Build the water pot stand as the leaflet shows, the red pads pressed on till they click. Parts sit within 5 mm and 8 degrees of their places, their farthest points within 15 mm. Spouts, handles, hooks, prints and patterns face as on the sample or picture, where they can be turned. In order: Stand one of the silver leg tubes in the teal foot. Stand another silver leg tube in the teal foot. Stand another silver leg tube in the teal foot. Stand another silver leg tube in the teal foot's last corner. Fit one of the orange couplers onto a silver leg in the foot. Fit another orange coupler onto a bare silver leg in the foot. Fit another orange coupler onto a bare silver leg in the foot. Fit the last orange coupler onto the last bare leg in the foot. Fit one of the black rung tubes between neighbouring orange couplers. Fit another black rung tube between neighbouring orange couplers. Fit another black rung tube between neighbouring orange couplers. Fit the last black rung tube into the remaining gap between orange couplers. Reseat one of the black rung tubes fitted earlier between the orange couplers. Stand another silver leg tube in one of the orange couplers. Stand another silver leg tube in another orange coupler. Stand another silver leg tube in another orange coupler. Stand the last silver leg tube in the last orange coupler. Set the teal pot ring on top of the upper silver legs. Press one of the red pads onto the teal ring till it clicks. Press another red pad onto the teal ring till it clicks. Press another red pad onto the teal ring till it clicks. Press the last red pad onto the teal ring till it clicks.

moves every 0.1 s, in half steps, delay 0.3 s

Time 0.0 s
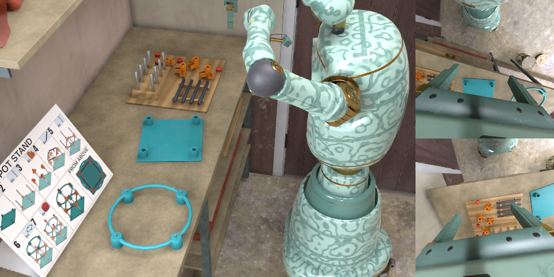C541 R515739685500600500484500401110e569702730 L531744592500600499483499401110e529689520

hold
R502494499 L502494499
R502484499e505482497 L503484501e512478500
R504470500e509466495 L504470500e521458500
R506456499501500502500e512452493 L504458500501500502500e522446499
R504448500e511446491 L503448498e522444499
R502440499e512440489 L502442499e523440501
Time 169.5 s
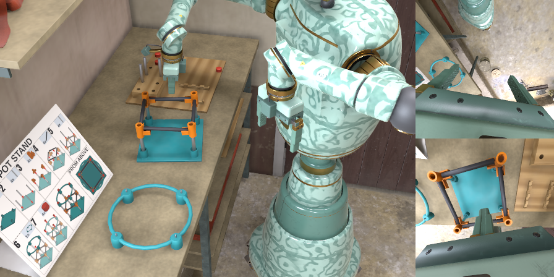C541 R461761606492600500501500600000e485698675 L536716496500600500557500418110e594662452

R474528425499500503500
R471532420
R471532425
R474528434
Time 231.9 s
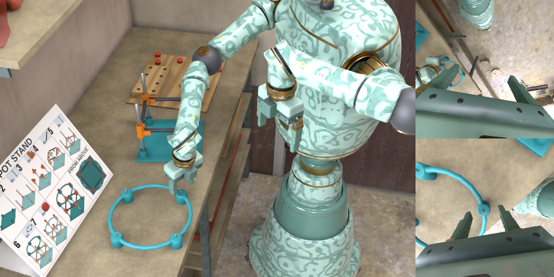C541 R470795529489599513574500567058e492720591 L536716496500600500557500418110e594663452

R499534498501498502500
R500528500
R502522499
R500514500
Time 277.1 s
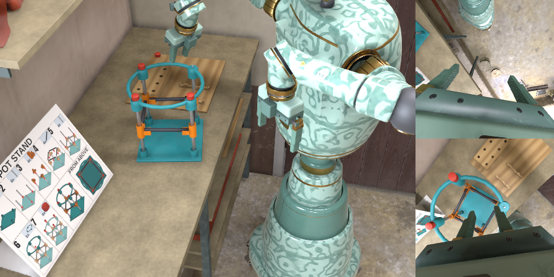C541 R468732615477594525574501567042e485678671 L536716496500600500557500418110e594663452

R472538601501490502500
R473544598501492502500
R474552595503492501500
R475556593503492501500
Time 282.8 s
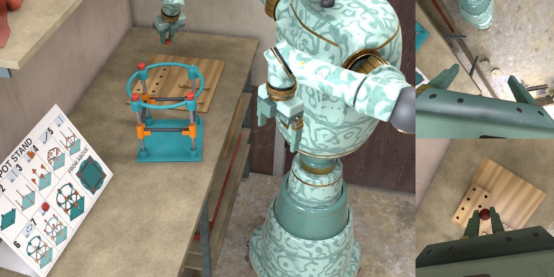C541 R453759685482594530587501550023e524697708 L536716496500600500557499418110e594662452

R537444403500528496500
R535452400498528497500e431476456 Le498500501
R537460396499528498500e427472449
R539468395501530497500e428466438
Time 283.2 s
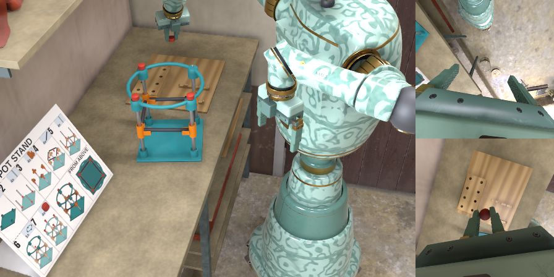C541 R460746666488594533595501531023e515695704 L536716496500600500557499418110e594662452

R541480391500530496500e428462430 Le501498502
R541488387498530497500e430464422
R539498390498528497500
R538504393499528498500
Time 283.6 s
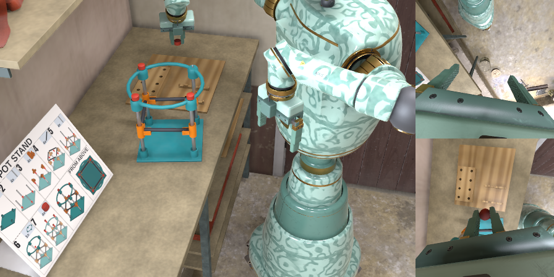C541 R467738645495594535599501510023e501690694 L536716496500600500557499418110e594662452

R534510409498524497500e452500424 Le498500501
R527510434498516497500
R517506461498510497500
R510504481499506498500
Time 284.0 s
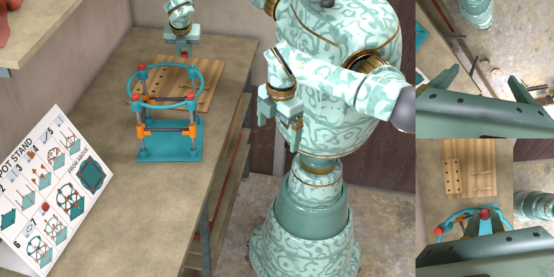C541 R474738623502594535599501490023e487686678 L536716496500600500557499418110e594662452

R505502493
hold
hold
hold
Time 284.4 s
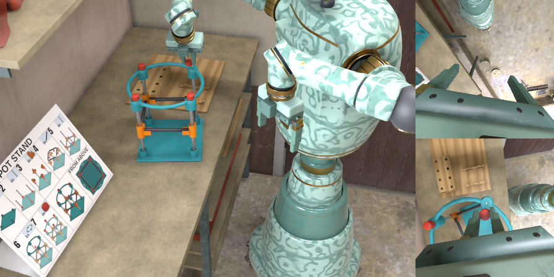C541 R477739616506594534599500483023e483686669 L536716496500600500557500418110e594662452

R504502507
R509506516
R511510524
R513514527
R508514518
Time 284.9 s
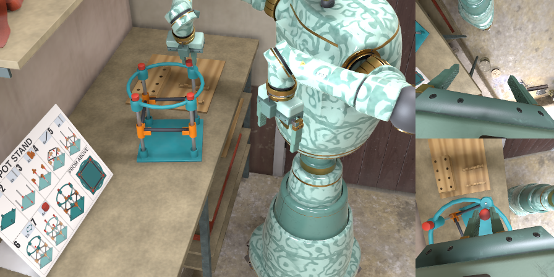C541 R477739616506594534599500483023e483686669 L536716496500600500557500418110e594662452

R505514509
R501512502
R500512500
R500512500
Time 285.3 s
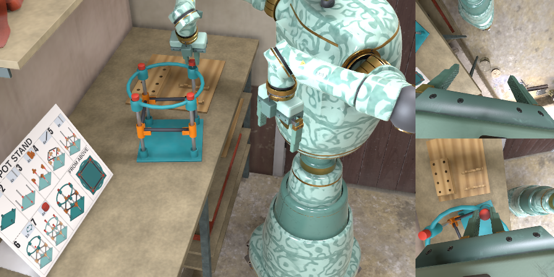C541 R479742621506594534599500483023e485688674 L536716496500600500557500418110e594662452

R500512500498500501511
R502508499
hold
hold
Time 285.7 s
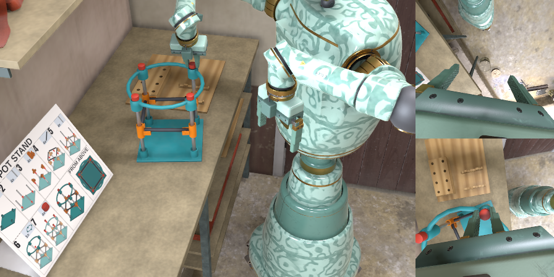C541 R479745621506594534599500483025e485689674 L536716496500600500557500418110e594662452

R501496502
R501486502
R501474502
R500470504
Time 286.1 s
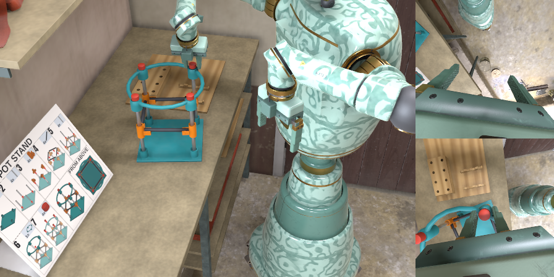C541 R480746621505594533599500483034e485690674 L536716496500600500557500418110e594662452

R501476506
R501486506
hold
hold
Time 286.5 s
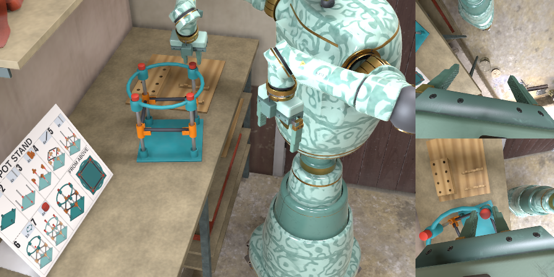C541 R480741621505594533599500483034e485688675 L536716496500600500557500418110e594662452

R502500499500500500466
hold
hold
hold
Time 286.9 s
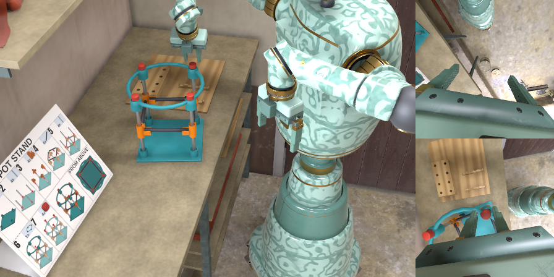C541 R480740622506594533599500483034e486687676 L536716496500600500557500418110e594662452

R500500500
R500506500
R501514502
R501518502
R499520503
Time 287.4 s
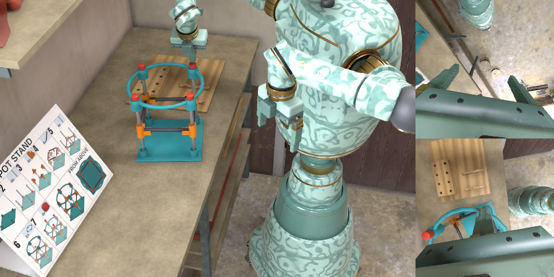C541 R480740622506594533599500483000e486687675 L536716496500600500557500418110e594662452

R500528504
R499532505
R499532505
hold
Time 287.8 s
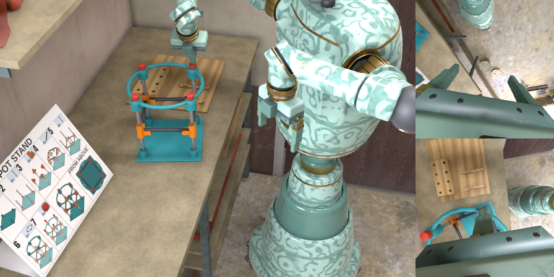C541 R480741621505594533599501483000e486688675 L537716496500600500557500418110e594662452

hold
R498518508
R499504510501498497540
R498482513501500497540
R502464520500500500540
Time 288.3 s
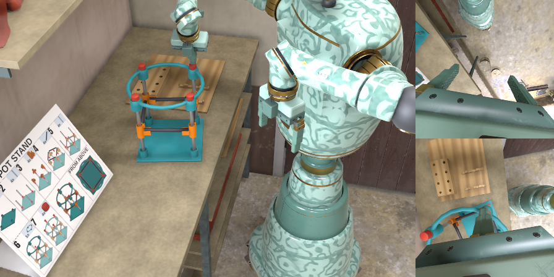C541 R480741621505594533599501483000e486688675 L537716496500600500557500418110e594662452

R505476545498500501540
R508504574500500500530
R506528591500500500500
R507536593
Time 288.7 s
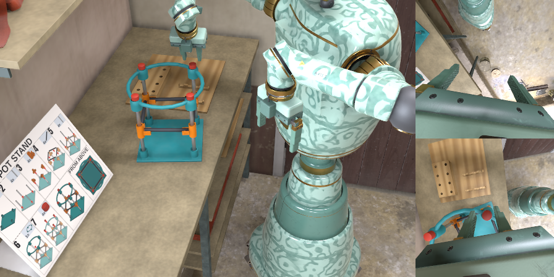C541 R479738623506594533599500483040e487686677 L536716496500600500557500418110e594662452

R506534584
R507530572501500502500
R504522555
R503514537
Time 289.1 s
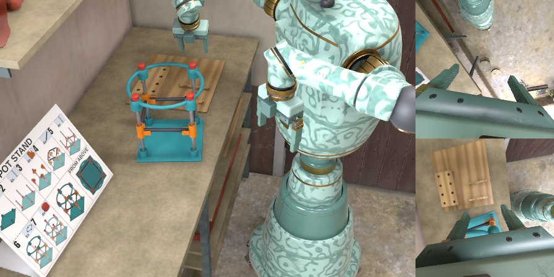C541 R481742641505594533599500483070e499689692 L536716496500600500557500418110e594662452

R501506518
R500502504
hold
hold
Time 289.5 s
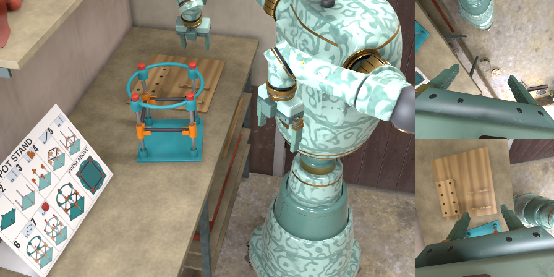C541 R482747653505594533599501483070e509693701 L536716496500600500557500418110e594662452

hold
hold
hold
hold
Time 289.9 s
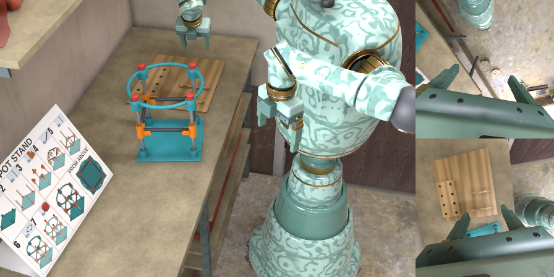C541 R482747653505594533599501483070e510693701 L536716496500600500557500418110e594662452

hold
hold
hold
hold
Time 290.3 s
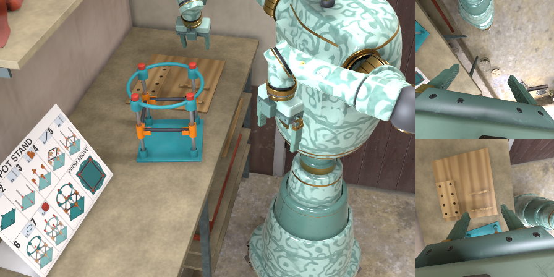C541 R482747653505594533599501483070e510693701 L536716496500600500557500418110e594662452

hold
hold
hold
hold
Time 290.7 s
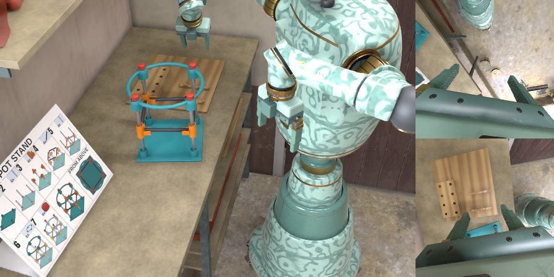C541 R482747653505594533599501483070e510693701 L536716496500600500557500418110e594662452

done
